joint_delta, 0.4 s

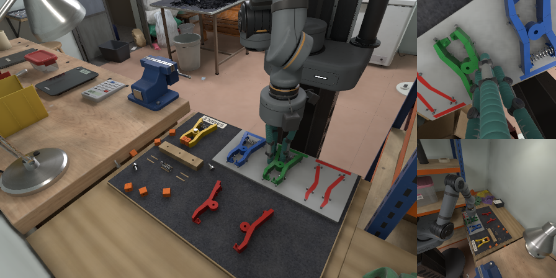R joints 39 -77 31 126 -4 27 17, 415 93 35, -1 1 -100, 21 -98 -2, 23. Torso joints 766. Base. Camera 902 260 529, -59 -48 -65, -59 81 -7

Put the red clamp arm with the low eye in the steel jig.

R497503486500495516496501 B500500500
